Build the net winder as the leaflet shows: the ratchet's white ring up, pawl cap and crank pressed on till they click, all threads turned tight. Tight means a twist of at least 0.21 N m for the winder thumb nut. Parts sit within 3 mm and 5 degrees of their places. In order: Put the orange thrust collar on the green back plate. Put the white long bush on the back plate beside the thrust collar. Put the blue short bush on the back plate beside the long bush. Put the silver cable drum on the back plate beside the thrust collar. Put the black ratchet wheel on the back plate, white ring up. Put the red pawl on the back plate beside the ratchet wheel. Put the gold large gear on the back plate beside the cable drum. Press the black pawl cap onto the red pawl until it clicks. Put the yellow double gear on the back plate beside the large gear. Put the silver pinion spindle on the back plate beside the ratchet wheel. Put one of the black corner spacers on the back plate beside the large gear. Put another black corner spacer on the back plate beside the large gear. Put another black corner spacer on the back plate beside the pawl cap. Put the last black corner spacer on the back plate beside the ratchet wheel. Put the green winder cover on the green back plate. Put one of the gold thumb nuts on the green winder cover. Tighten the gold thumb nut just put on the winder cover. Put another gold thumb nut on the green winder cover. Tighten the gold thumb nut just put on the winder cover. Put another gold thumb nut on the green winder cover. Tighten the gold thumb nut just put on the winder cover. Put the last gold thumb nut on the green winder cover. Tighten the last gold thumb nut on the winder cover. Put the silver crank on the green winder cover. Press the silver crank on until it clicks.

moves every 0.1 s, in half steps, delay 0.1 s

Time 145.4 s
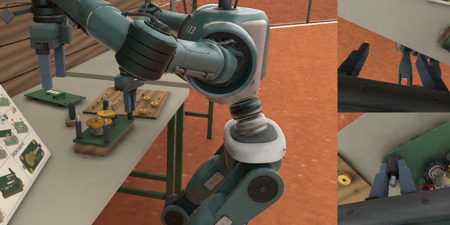C521 R469622576500600500447500415017e484550648 L437564463500600500507500600080e491534416

R500500500500498500507
R500500500500500500500
hold
R500496500
R500484500
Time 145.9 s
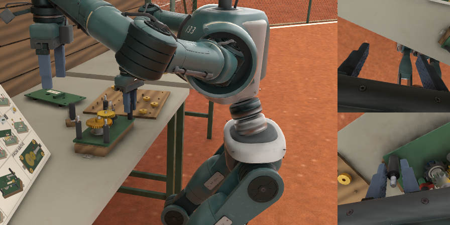C521 R469622576500600500448500415024e484550648 L437564463500600500507500600080e491534416

R500468500
R500448500
R500432500500500500505
R499424499
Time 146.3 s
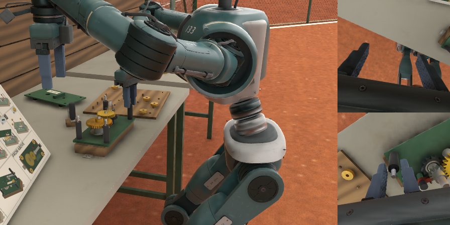C521 R469615576500600500448500415024e485547649 L437564463500600500507500600080e491534416

R496430499e507460498
R486454498
R480478495
R487494496
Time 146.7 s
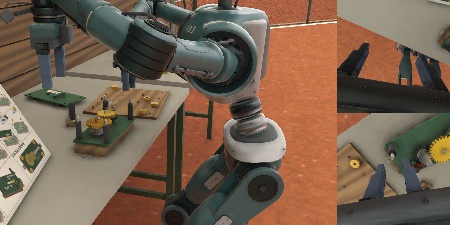C521 R468601576500600500448500415029e487539649 L437564463500600500507500600080e491534415

R496498499
hold
hold
hold
B498499505
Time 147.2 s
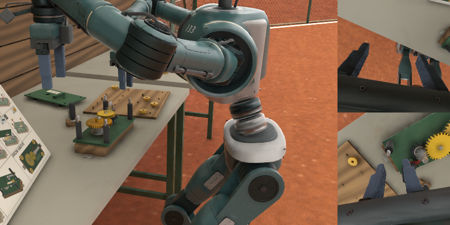C521 R466601576500600500448500415029e486539648 L437564463500600500507500600080e491534415

R500500500 B495496515
B493493527
B491490538
B488488548
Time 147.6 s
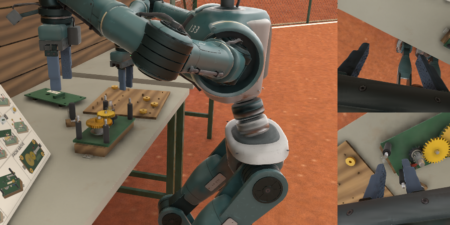C521 R467601573500600500453500412029e483539647 L444564459500600500501500600080e497534415

B486486557
B484484565
B483482571
B481481576
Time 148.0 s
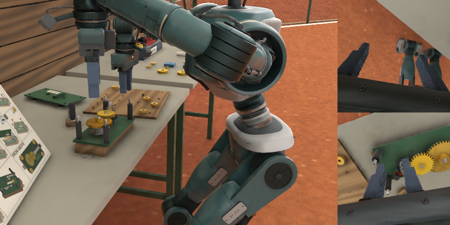C521 R467601564500600500469500405029e472539640 L465564447500600500484500599080e523534414

B481480579
B481479580
B481479580
B481480579
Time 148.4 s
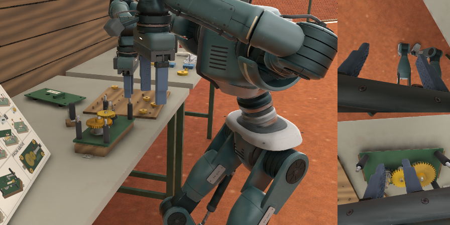C521 R471601553500600500492500400029e458539628 L496564439500600500461500592080e560534419

B481481575
B482482571
B484484564
B486485558
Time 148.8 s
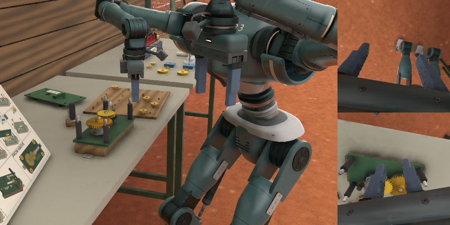C521 R477601544500600500514500401029e448539614 L526564438500600500442500582080e594534433

B488488549
B491490539
B494493527
B496496516
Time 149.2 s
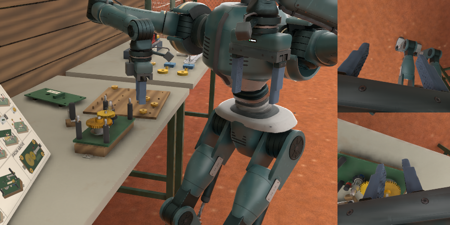C521 R482600539500600500527500404029e443539603 L545564441500600500432500573080e614534446

hold
hold
hold
hold
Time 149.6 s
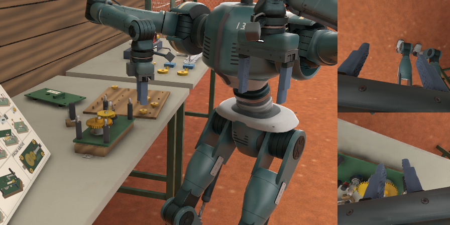C521 R482601538500600500529500404029e442539601 L547564441500600500430500572080e618534449

hold
R491502510500506500497
R478502524500514500497
R458502546500528500500
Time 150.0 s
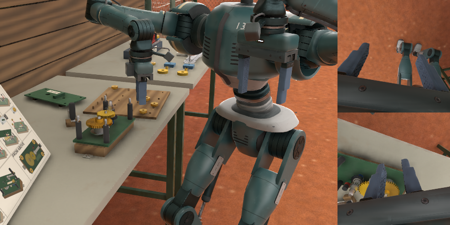C521 R481601540500600500526500403026e442539603 L547564441500600500430500572080e617534449

R440498565500538500500
R431498578500544500500
R427498582500548500500
R427500579500548500500
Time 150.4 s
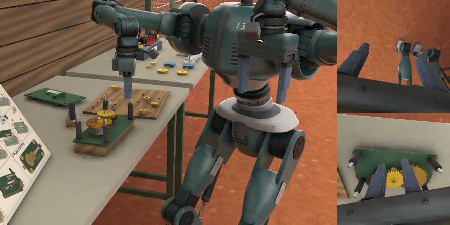C521 R469601554501600500498500400026e443543622 L547564441500600500430500572080e617534449

R424500582501548501500
R425500581501548501500
R425500581501548501500
R424500582501550501500
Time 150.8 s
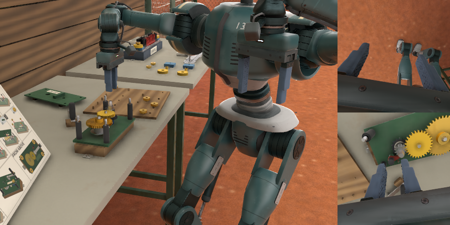C521 R453601571500600500463500407026e452549645 L547564441500600500430500572080e618534449

R425500581501548501500
R425500581500548500500
R425500581500546500500
R425500581501546501500
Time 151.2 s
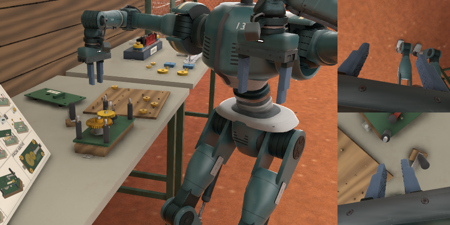C521 R437601589501600499432500427026e462554658 L547564441500600500430500572080e618534449

R427500579501548501500e528516523
R427500579501548501500e520514516
R427500579501548501500e513512509
R424500582501548501500
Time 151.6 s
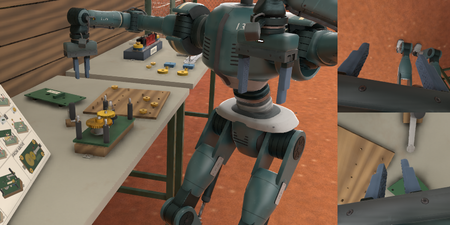C521 R421600607500600500411500454026e469557664 L547564441500600500430500572080e617535449

R425500581500548500500
R425500581501548501500
R425500578501548501500
R425508578501548501500
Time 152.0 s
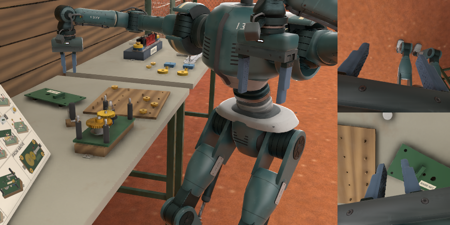C521 R406601625500600500401500489026e469557664 L547564441500600500430500572080e617534449

R427520577501548501500
R436544566501546501500
R446566556501546501500
R463584537501544501500
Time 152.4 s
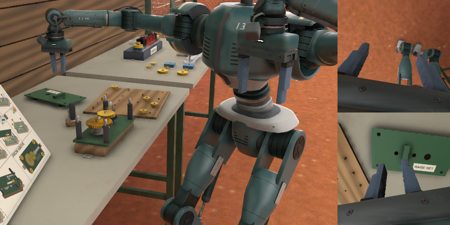C521 R392607641501600500403501524026e465555661 L547564441500600500430500572080e617534449

R478588521501542501500
R489574509500532503500
R496550502500522503500
R499524499
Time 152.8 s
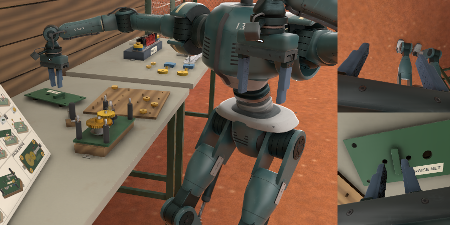C521 R388623645500600500413500549026e461555657 L547564441500600500430500572080e617534449

hold
R500500500500500500500
R500500500
R500502500
R497510497
R494516497
